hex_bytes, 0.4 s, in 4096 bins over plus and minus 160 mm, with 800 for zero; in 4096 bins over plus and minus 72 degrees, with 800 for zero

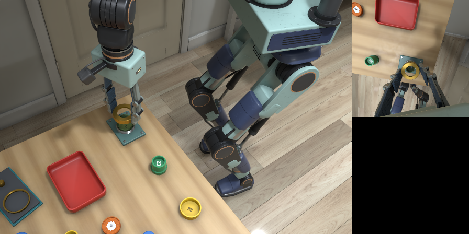R -92 647 543, 0 100 0, -88 0 48, 55. Base. Camera 722, 4 78 63, 100 -5 0

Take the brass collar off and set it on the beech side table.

9D26CE7D17F5804856AB8800800800
